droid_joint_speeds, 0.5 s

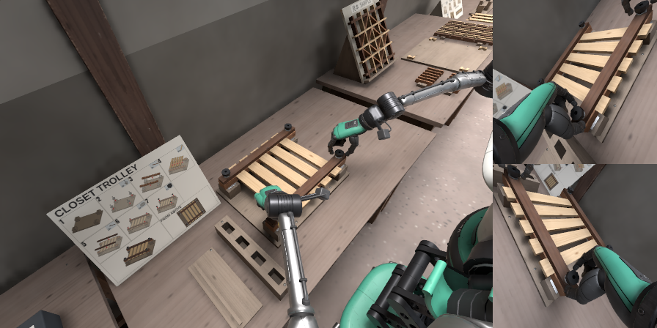R joints 129 55 -110 120 79 -53 40, 525 -106 132, 1 0 -100, 86 51 0, 22, tips 15 21 124, 15 73 126, 7 43 69, -10 40 62, -21 39 55. L joints 132 74 -112 117 90 -54 15, 530 232 132, -1 0 -100, -87 50 1, 21, tips 16 -22 125, 16 -72 126, 7 -44 69, -10 -41 61, -22 -40 54. Torso joints 142. Base. Camera 277 510 758, 54 -41 -73, -69 -72 -10

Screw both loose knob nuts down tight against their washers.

[-0.51, -0.13, 0.54, -0.66, 1.29, -0.39, -2.61, 0.78, 0.000, 0.000, 0.000, 0.000, 0.000, 0.000, 0.001, -0.001, 0.003, 0.000, 0.000, 0.006, -0.001, -0.001, 0.006, 0.13, -0.41, -0.09, 0.19, -0.71, -0.87, 2.28, 0.78, 0.000, 0.000, 0.000, -0.002, 0.001, 0.000, -0.002, 0.003, 0.009, 0.000, -0.001, 0.005, -0.001, 0.000, 0.006, -0.006, 0.000, 0.000, 0.000]
